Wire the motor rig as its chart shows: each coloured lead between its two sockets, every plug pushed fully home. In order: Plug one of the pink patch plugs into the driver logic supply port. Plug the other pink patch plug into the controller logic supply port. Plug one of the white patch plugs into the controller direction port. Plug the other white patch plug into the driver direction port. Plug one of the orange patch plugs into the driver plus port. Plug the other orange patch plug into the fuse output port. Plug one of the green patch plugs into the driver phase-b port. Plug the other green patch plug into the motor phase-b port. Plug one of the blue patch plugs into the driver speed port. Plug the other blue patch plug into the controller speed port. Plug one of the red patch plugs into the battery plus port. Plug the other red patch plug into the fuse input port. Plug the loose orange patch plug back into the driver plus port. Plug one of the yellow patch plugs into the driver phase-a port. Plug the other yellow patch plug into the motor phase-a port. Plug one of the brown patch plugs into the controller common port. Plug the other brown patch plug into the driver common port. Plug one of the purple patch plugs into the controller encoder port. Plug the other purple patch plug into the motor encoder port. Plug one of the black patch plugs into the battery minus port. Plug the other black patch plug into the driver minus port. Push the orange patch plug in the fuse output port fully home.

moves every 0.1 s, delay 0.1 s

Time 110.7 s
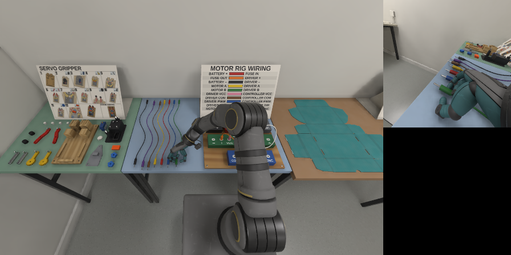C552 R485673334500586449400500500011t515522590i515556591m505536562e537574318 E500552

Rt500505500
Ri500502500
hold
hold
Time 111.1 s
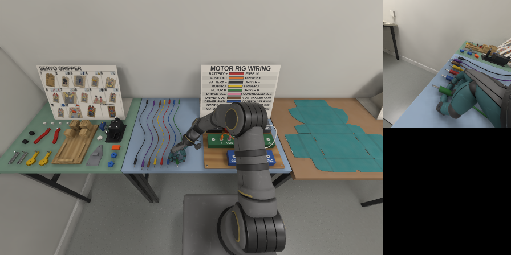C552 R485673334500586449400500500005t515527590i515554591m505536562e537574318 E500552

R500502500t499502501
hold
hold
Rt499502500
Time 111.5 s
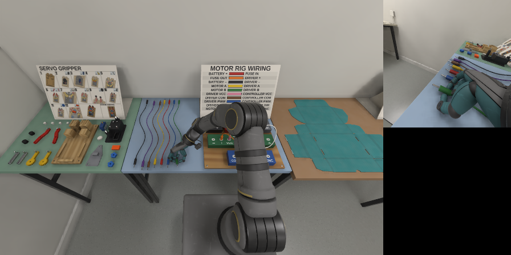C552 R485673334500586449400500500005t516528590i515555591m505536562e537574318 E500552

Rt499502500
hold
Rt499502500
hold
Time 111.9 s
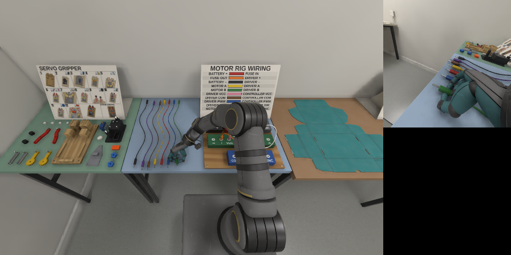C552 R485673334500586449400500500003t516530590i515555591m505536562e537574318 E500552

hold
hold
Rt499498500i500499500
Rt499502498i500496499m500500498
Rt500505497i501493498m500500497
